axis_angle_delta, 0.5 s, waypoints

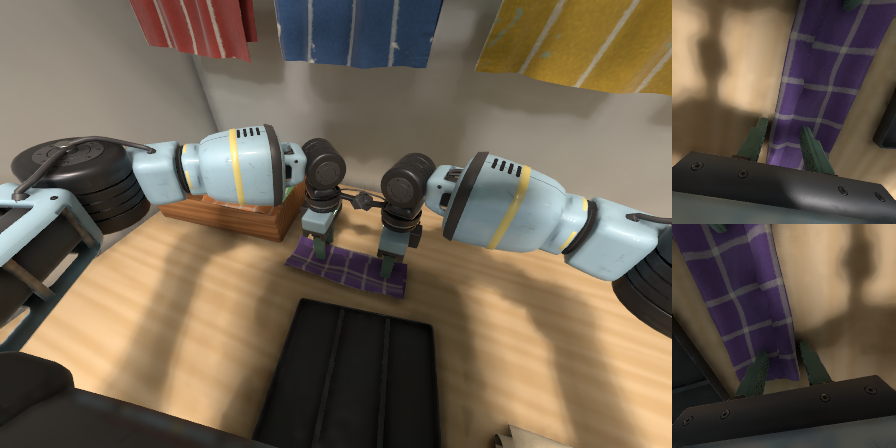R 540 -29 18, -5 0 -100, 99 -12 -5, 44. L 560 117 17, -5 -1 -100, -99 12 5, 45. Base. Head 12 45. Camera 215 17 445, 69 15 -71, 21 -98 0

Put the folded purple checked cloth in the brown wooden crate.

right position: 0.0 0.0 -0.7
left position: 0.0 0.0 -0.7
base: 0.0 0.0 0.0
head: -0.1 0.1
